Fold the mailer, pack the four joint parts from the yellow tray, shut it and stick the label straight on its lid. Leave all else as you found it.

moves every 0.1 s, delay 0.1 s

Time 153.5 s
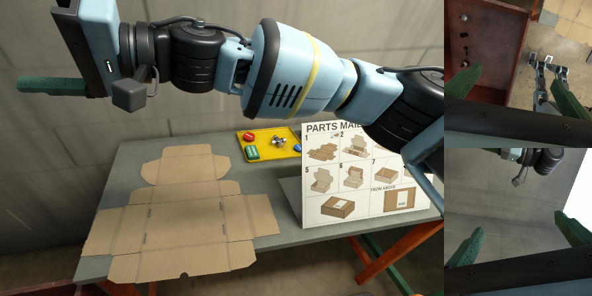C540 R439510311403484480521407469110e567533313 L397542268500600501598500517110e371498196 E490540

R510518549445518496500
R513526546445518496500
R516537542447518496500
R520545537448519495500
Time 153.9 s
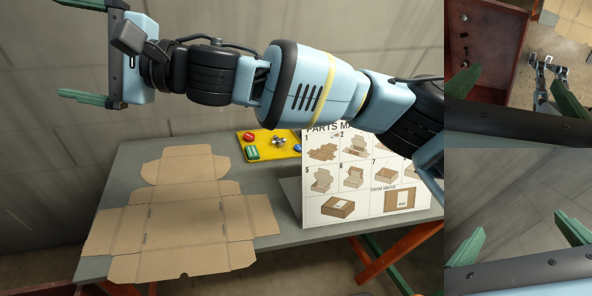C540 R444518331402489518517412543110e573536313 L397541268500600501598500517110e371498196 E490540

R523552531449520495500
R527556523451521494500
R530560515453521493500e512506498
R533559507456521493500e511503498
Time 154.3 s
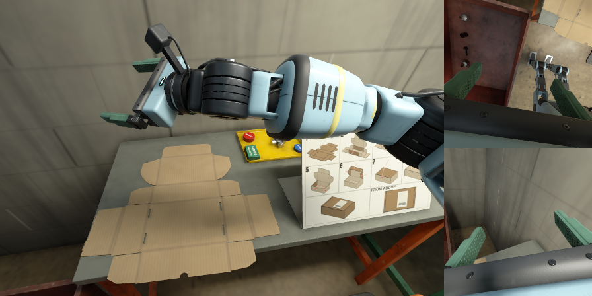C540 R454541343412521543533462586110e578540313 L397542268500600501598500517110e371498196 E490540

R535560499458522492500e511504498
R538559492461522490500e510505498
R539552486465521489500e509503498
R539548481467520488500e509504498
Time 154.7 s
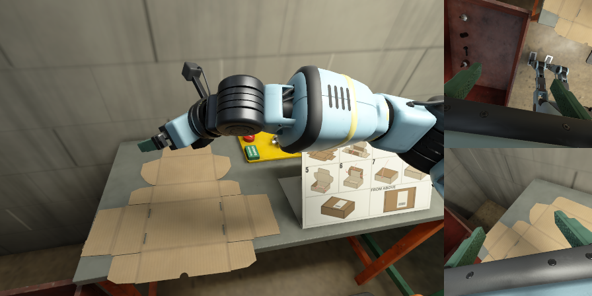C540 R470566342432558544560509580110e584543312 L397542268500600501598500517110e371498196 E490540

R539543477470520488500e508504498
R539536475474519487500
R538533474476517487500
R536526474479516487500
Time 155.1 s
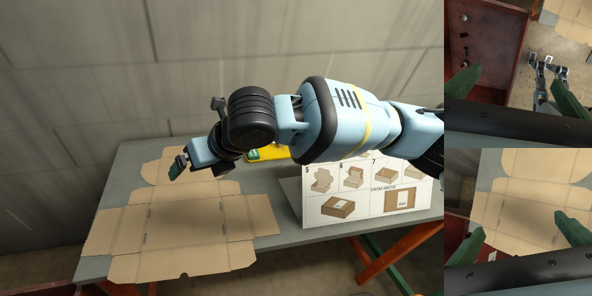C540 R487584332456585530582525551110e588545311 L397541268500600501598500517110e371498196 E490540

R534521474482514487500
R530517476485512488500
R527513479487511489500
R524510481489509490500
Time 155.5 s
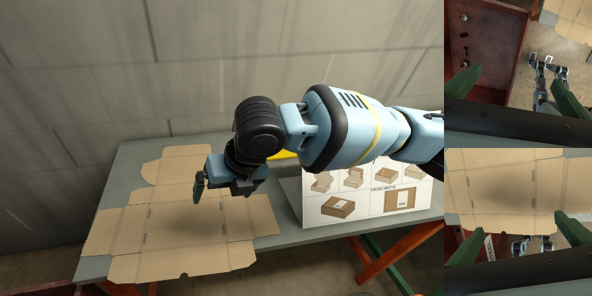C540 R501593321477596513595519526110e591546310 L397541268500600501598500517110e371498196 E490540

R521507484491507491500e502504499
R517505486492506492500
R513503489494505494500
R510502493496503496500
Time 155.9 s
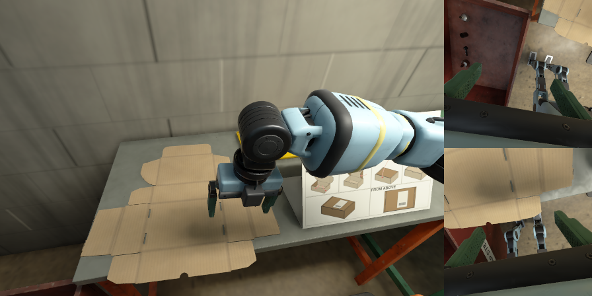C540 R510596314490599502599510513110e592547309 L397541268500600501598500517110e371498196 E490540

R506502496498501497500
hold
hold
hold
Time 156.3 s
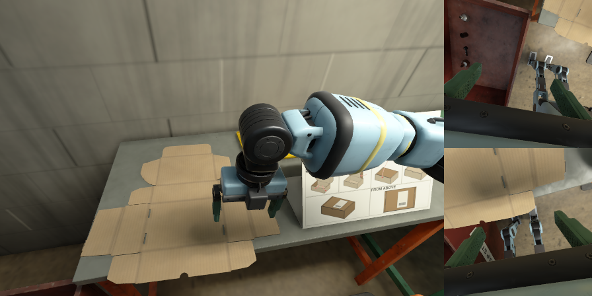C540 R512597312493600499599507512110e593547309 L397541268500600501598500517110e371498196 E490540

hold
L499501500
L496503500501498499500
L494505499501497498500
L491507499501496497500
L490510500502495496500
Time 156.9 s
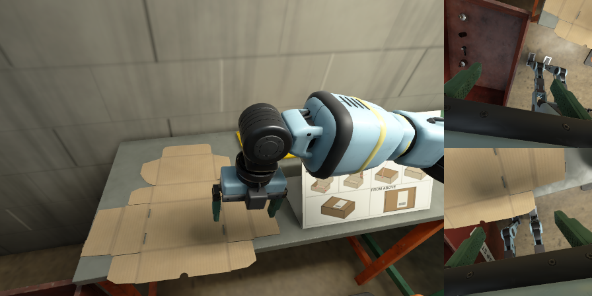C540 R512597313493600499599507512110e593547309 L396543268502600502598498520110e370500195 E490540

L489513500502493495500
L488516501502493494500
L488519502502493493500
L490522504502493493500
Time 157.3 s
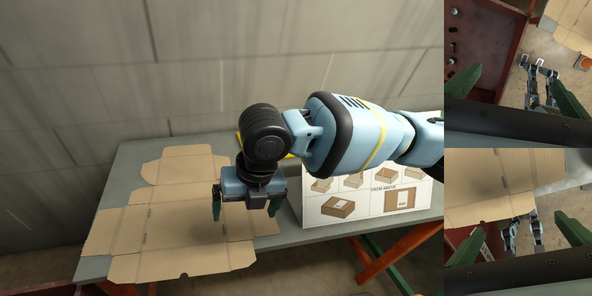C540 R512597313493600499599507512110e593547309 L391548268509599505595490528110e366509193 E490540

L493525506501494492500e488531501
L497528508501494492500e488535505
L501530512500495492500e488538510
L505532515500496492500e490539515
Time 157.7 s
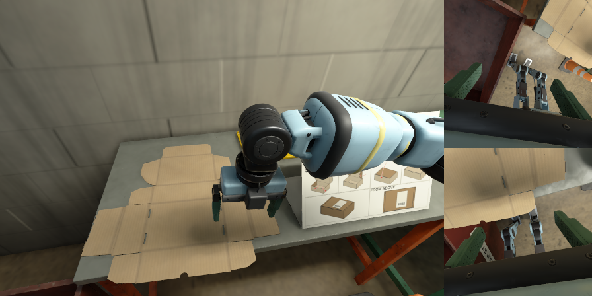C540 R512597313493600499599507512110e593547309 L388559271520598508590478537110e360524193 E490540

L510532517499498493500e491539519
L517531520499500494500e493538525
R500499500 L522529523499501495500e495535531
L527529524498502496500e498532535
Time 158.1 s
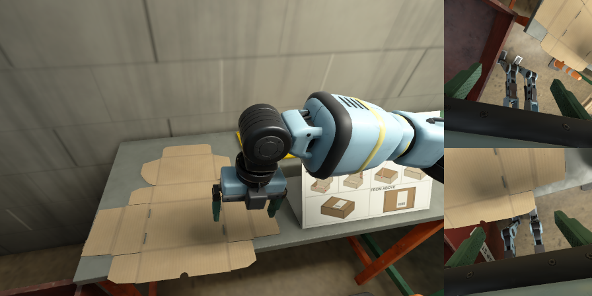C540 R512597313493600499599507512110e593547309 L392573278530595508586469540110e357541202 E490540

L531525525499504497500e501526538
L534523524499505499500e503522539
L536519523499506501500e506516542
L537517522499507503500e508511544
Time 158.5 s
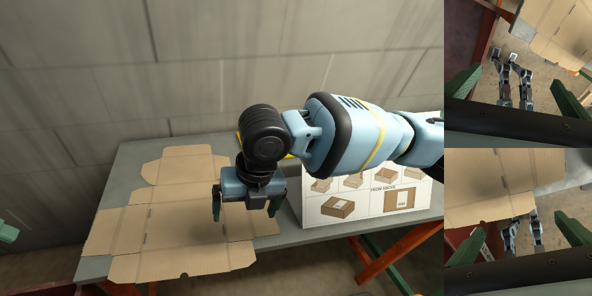C540 R512597313493600499599507512110e593547309 L405584288535594504587466537110e357553217 E490540

L536514520500507504500e510505542
L535513518500507505500e511502540
L532510516500507506500e513497539
L529508514501507507500e513495535
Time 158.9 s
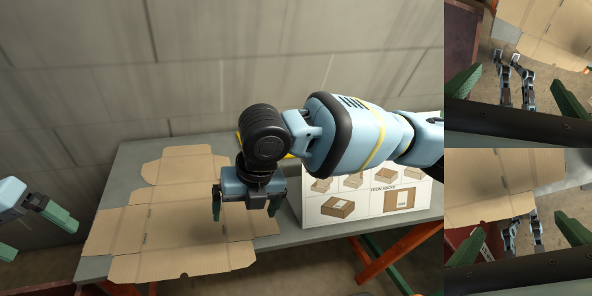C540 R512597313493600499599507512110e593547309 L421591297529596499592472528110e361556236 E490540

L526506512502506508500e514492533
L523506510502505508500e513491529
L519505509502505507500e513490525
L516504507502505506500e511490520
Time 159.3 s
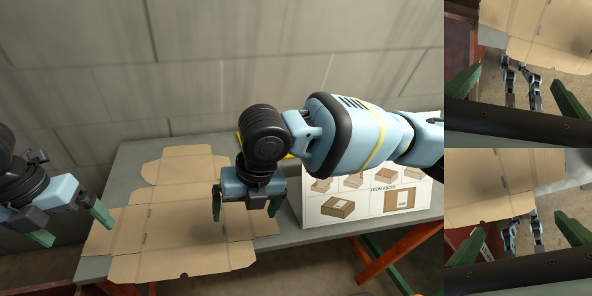C540 R512597313493600499599507512110e593547309 L432594302518598498597483518110e367552251 E490540

L512503506502504506500e510491517
L509502504501503505500e508493513
L506501503501502504500e506494509
L504501502501501502500e504496505
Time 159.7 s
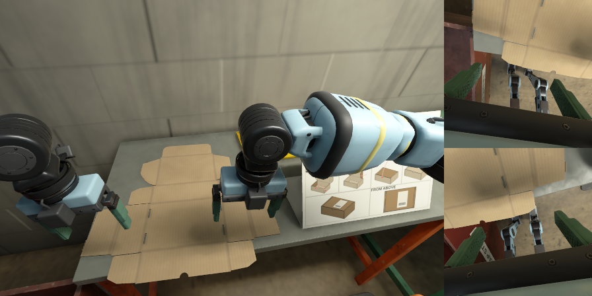C540 R512597313493600499599507512110e593547309 L438595305509600500599491512110e372549258 E490540

hold
hold
hold
hold
R500513500500501500491 L500512500500500500491
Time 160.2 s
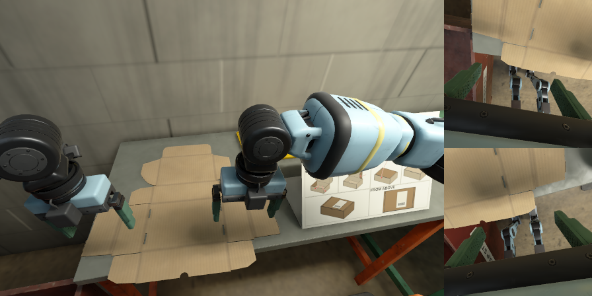C540 R512597313493600499599507512110e593547309 L439596306507600501599493511110e373548260 E490540

R500528500500501500473 L500528500500500500473
R501545500500500500500 L500546500
R500554501500499500488 L500554500500500500485
R500554500 L501553499e502522499
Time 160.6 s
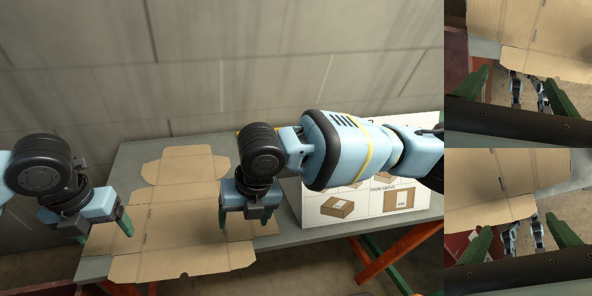C540 R512608313493600499599507511083e593553309 L439607306507600501599493511083e373553259 E490540

R500544500 L501543500e502516499
R500530499 L500529500
R500519500 L500518500
R500509500 L500510500
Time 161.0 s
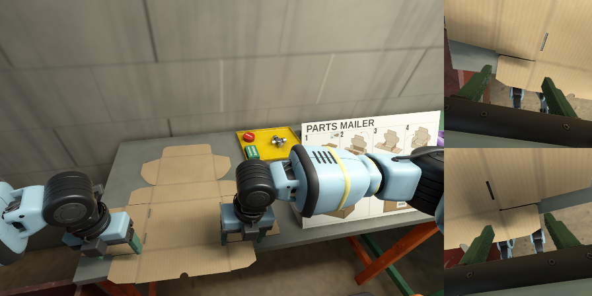C540 R512627313494600499599506512080e592563307 L439626306507600500599493511080e374561259 E490540

hold
R500500500
hold
R500501499 L500501500
R500507499 L501510500
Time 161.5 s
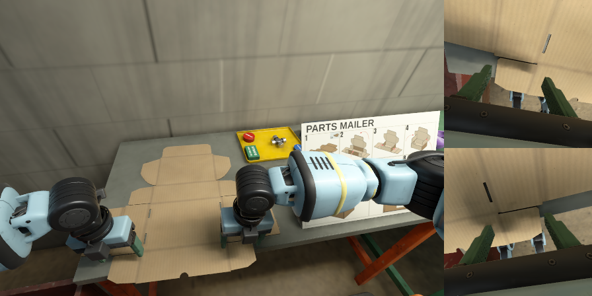C540 R512629313493600499599507512080e592564307 L439628306507600501599493511080e375562259 E490540

R499514499 L501519499
R499514500 L502518499
R499510500 L502511500
R498505500 L505505501
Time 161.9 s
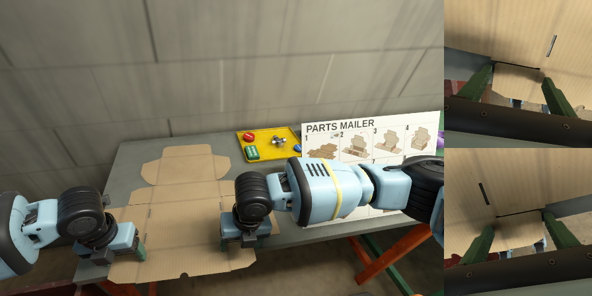C540 R511634313493600499599507512080e591567306 L440635305507600500599493511080e376565259 E490540

R497501500 L508502501
L507500500
L505500500
L505495500
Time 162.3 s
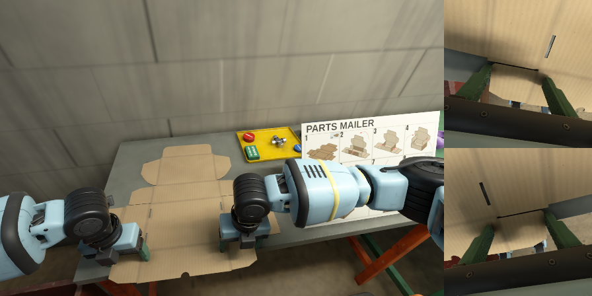C540 R511635313494600499599506511081e591567307 L441635306506600500599494512082e377566260 E490540

L504490500
R497500499 L505486501
L506485501
L508484501
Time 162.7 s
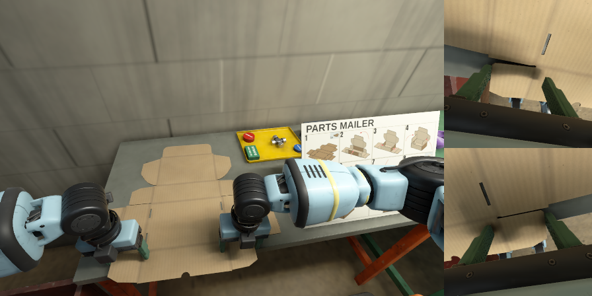C540 R511635313495600499599505511082e590567307 L442631306506600500599494512082e377565261 E490540

R497500499500500502500 L510483501500500499491e502491506
L512484501
L513486501501501498481
L516490501500501498500
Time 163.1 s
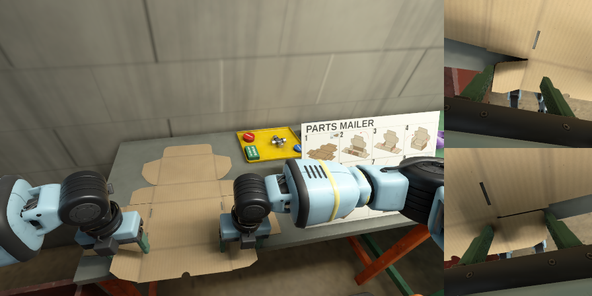C540 R511635313495600499599505511082e591567307 L444624306505600501599495512069e378562263 E490540

L519494501500501497488
L521497502500500495500
L524502502501500491487
L524507502501501489500
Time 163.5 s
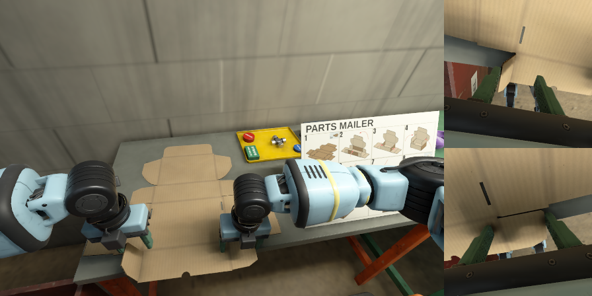C540 R511635313494600500599506511082e590567307 L451618307507600501599493512048e380560267 E490540

L520514502501501488490
L516520502501500487500
L511524501501500486500
L509526501501500486497
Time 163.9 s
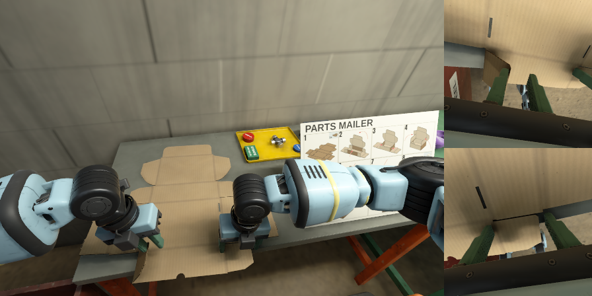C540 R511635312494600499599506511081e590567307 L459622308523597502597477511032e381564266 E490540

L510519502502500487500
L509517501502500490500e497511491
L506516500501500494500
R496501500 L502510500500500497500
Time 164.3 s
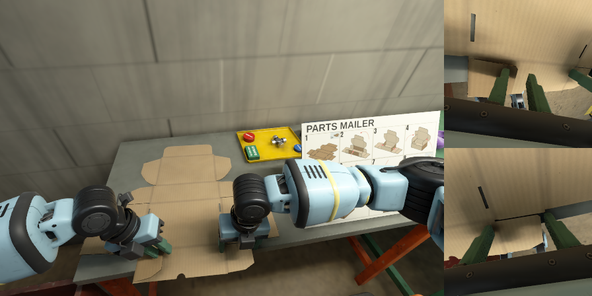C540 R510635312493600499599507511080e590567307 L463631308539592504591461510028e380571261 E490540

R492501500
hold
R496500500
R496496500e499495502
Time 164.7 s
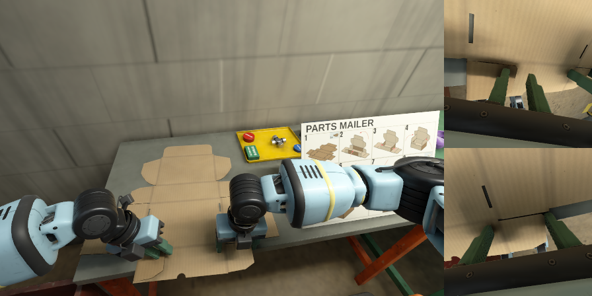C540 R509635312494600499599506511082e589568307 L464631308540591505591459510028e379572261 E490540

R496491500
R495486500
R494485499 L501504499
R492484499
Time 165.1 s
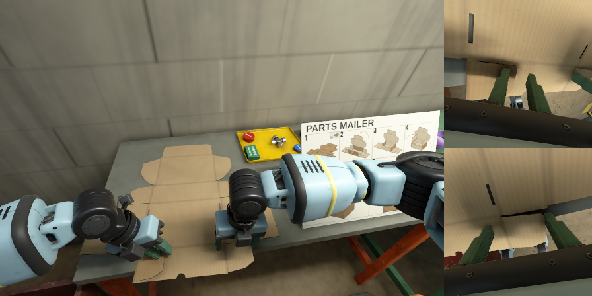C540 R508631312494600499599506511082e588565308 L463631308540591505591460510028e379572261 E490540

R490483499500500501491
R489484499
R486486498500500502487
R484489498
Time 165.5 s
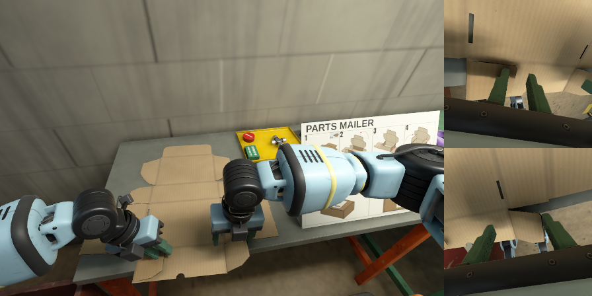C540 R506624312495600500599505511069e586562309 L463631308540592505591460510029e379572261 E490540

R481494497499499502487
R479497497499499505500
R476502497499499508488
R477508497498500511500
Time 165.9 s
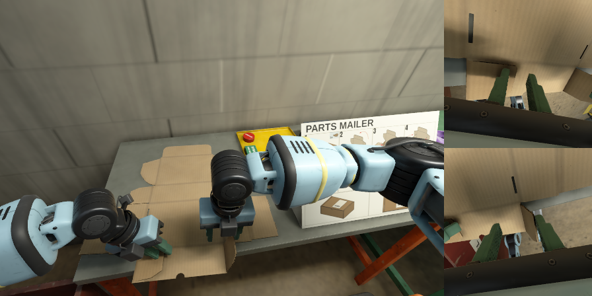C540 R499618312492600500599508511047e581560311 L463632309540592505591460510029e379572261 E490540

R480514497498500512489e502513497
R484521497498500513500
R488525497497500513500
R494530498497500512500
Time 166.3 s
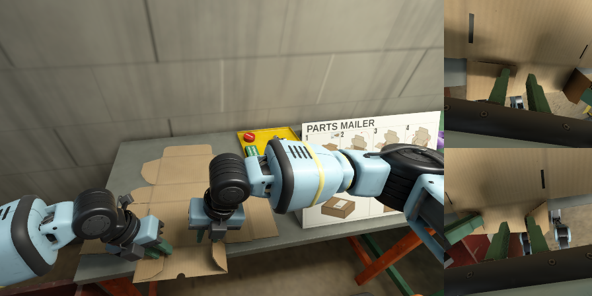C540 R491621310476597498597524511032e581563311 L464631309540591505591460510028e380572261 E490540

R490520500499500513496
R492519499499500510500
R495516499499500506500
R498510500500500503500
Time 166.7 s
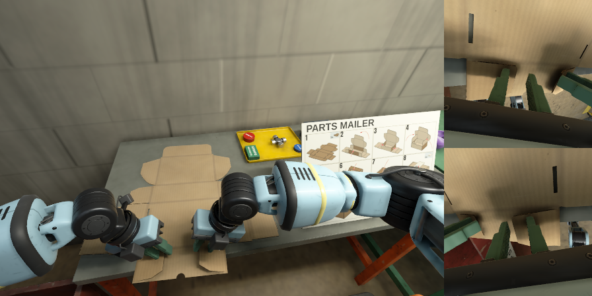C540 R487630310461592496591539510028e585573306 L463631308540592505591460510028e379572261 E490540

hold
hold
R503496501503501496505 L496496499502499504505
R508487502508502491511 L489488498505497510511
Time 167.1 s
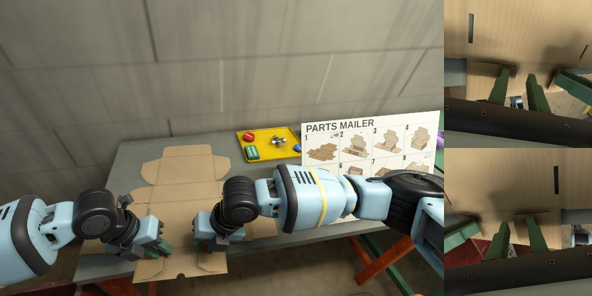C540 R487631310460592496591540510027e586574306 L463631308540592505591460510029e379572261 E490540

R517479503515503486500 L478480497511496517500
R524478502521505482500e489473511 L472478496516496522500
R527486502525505484500e488479508 L471486496521495522500
R525496503528504487491e488491505 L474497497525496518491
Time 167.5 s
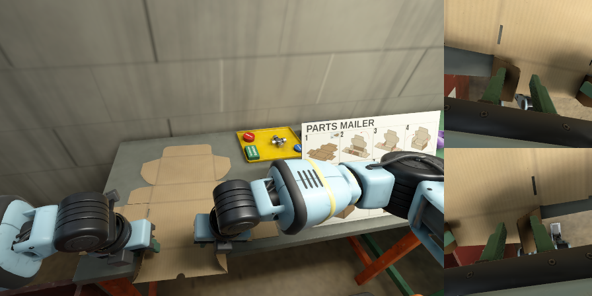C540 R495623311481596521598517512039e583567309 L454623307514596525598483510039e377566261 E490540

R518506501529503492500e485504502 L482506497527497514500e496507491
R511510500529502496490e482512500 L489510497527498510496e499514492
R507510499524501498500e482514499 L495510498523499507500e502518493
R504509499518500499474e485513498 L497508498517499505474
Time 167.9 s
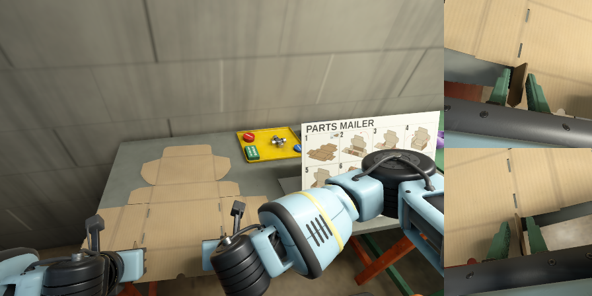C540 R502626311492580559599502511027e577566310 L447626306495580559599498511026e375568257 E490540

R502504500511500500500e491507499 L498504500510500503500
L500502500504500501500
hold
hold
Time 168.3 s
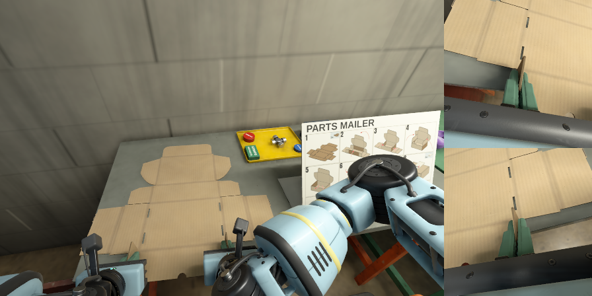C540 R502627311491571569599501511003e573570310 L447627305493572569599500511003e376573255 E490540

L498501501
R501501499499500499500 L498501501499499500500
R501500501492500498500 L498500503492499500500
R501499504483500497500 L497499506483499499500
R501498507476500496500 L497498508476499498500
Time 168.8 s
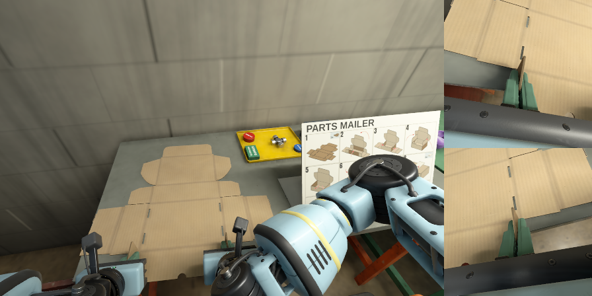C540 R502627311492574566599501511003e574569310 L447627305494575566599499510003e375572256 E490540

R501498508471500496500e515482502 L497498509472499498500
R501498510468500495500 L496499510468499498500
R500499510465500495500 L496501511466499498500
R500500511464500495500 L496502511464499498500
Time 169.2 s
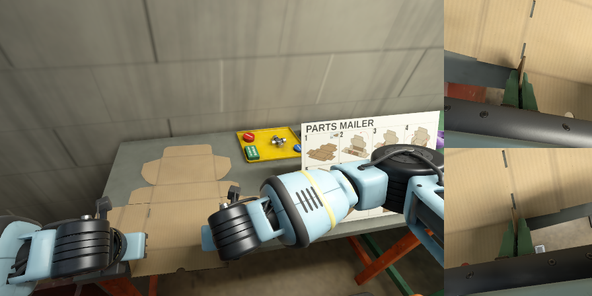C540 R502626315496594534599500511003e579563311 L446626309497594533599499511003e377564262 E490540

R500501511463500495500 L496504512464500498500e526496528
R500502511465500496500 L496505511465500498500e531500529
R500502510467500496500 L496506511468500498500e535505528
R500502509471500496500 L496507509471500498500e537508525
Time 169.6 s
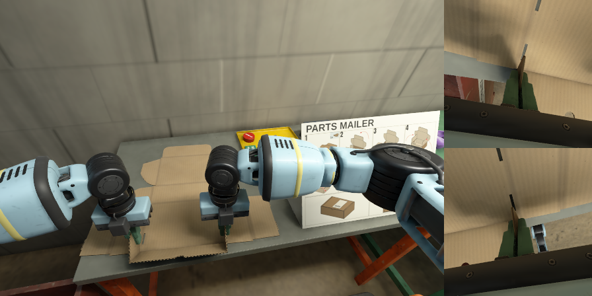C540 R501626319502598482599500511003e575564311 L446626314503598482599499511003e387561272 E490540

R500503507474500496500 L497507508474500498500
R500504507476500497500 L497507507476501499500
R501504506479499498500 L498507505479501499500
R501503505482499498500 L498507504482501499500
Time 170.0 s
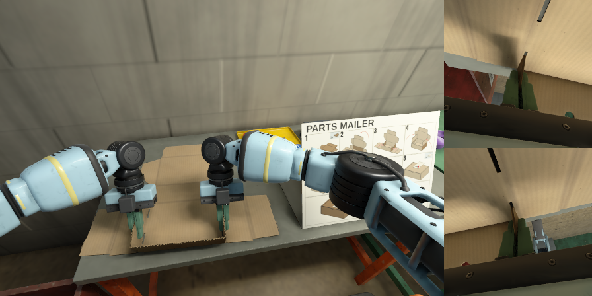C540 R501628322506583445599500511003e561569311 L445628317507583445599499512003e404566282 E490540

R501502503487499498521 L498505503487500500522
hold
R500500500499500500500 L499501500499501500500
R499499500 L500500500
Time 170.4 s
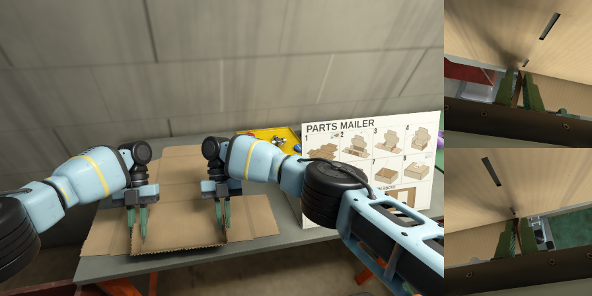C540 R502629323508571430599500511018e549571308 L445629318509570430599500512024e417569286 E490540

hold
hold
hold
hold
R500497502503500501503 L500497502503500501503
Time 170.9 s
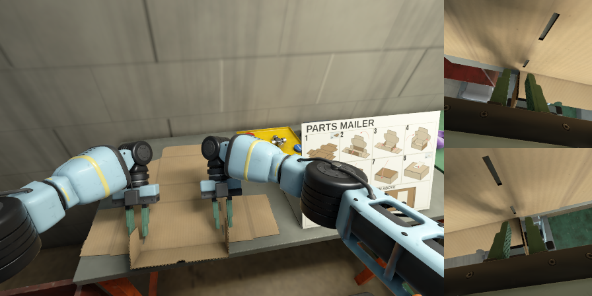C540 R501629324508571430599500511024e549571308 L445630318508571430599500511025e417569286 E490540

R500492507508500501500 L499492506508500501500
R500485514516500502507 L497484513516500501508
R499478521524500503500 L496477520525500502500
R501476529529500504518e534471509 L492476528529499503517e464472490
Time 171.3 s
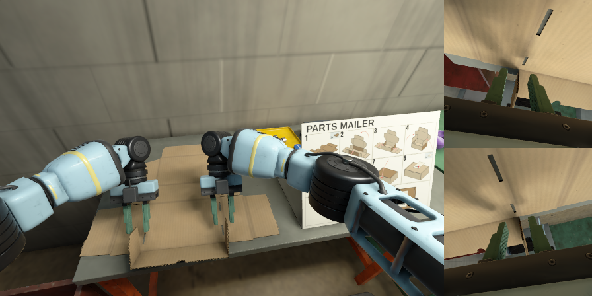C540 R501626327507579439599500511034e555568310 L444626321507579439599500511034e411565285 E490540

R504481536529501506500e532475506 L487482534529499501500
R507489542526501507525e526482503 L484489540527499500524
R509495547524501507500 L481494544525499499500
R508502544520501506515 L482502540520499498515
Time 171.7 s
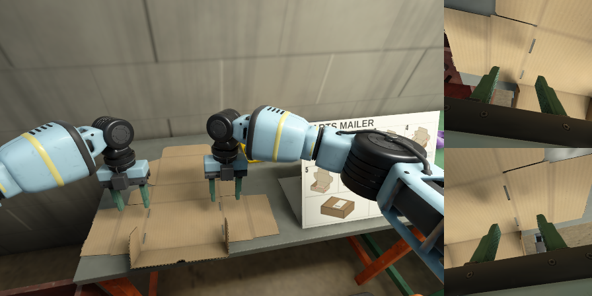C540 R503618342500597477599503511066e568558313 L439618336505597477599497512065e398556281 E490540

R506510535513500504500 L486510532515500499500
R503518525508500502500 L492518525509500500500
R500524518 L496524519
R499524513 L498524513
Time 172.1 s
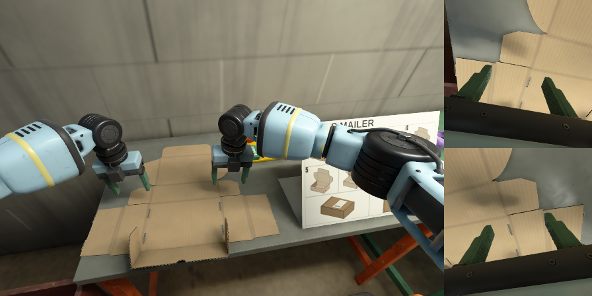C540 R505621357493600498599507511081e571558313 L433621350507600500599493511080e397558280 E490540

R499517508 L499518508
R500510504 L499510504
R500504502 L500504501
hold
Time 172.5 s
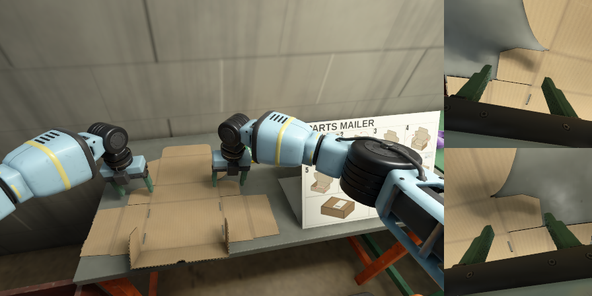C540 R505629361493600499599507511081e567562312 L433629354507600500599493511080e402561282 E490540

hold
hold
R501508500 L501509501
R501516501 L503517501
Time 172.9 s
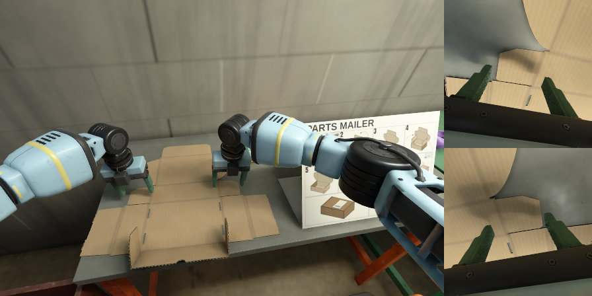C540 R505629362493600499599507511081e567562312 L433630354507600501599493511080e402562282 E490540

R501517500 L503516501
R499510500 L502509501
R495504499 L502505500
R492502499e492498501 L503502500
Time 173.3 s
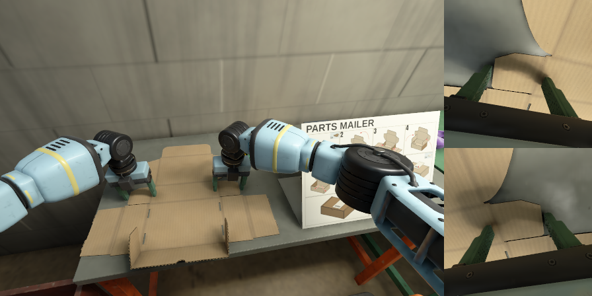C540 R505635362493600499599507511081e566565312 L434635355506600501599494511081e405565283 E490540

R492502499 L503502500500500499500
R494501499
R495496499
R495491499
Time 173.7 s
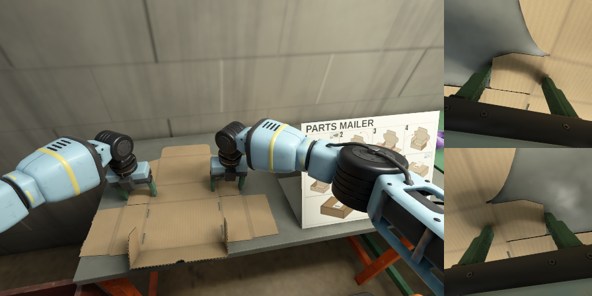C540 R504635362495600499599505511082e564565312 L434635355506600501599494511081e405565283 E490540

R494486500
R493484499
R491483499
R489483498500500502490
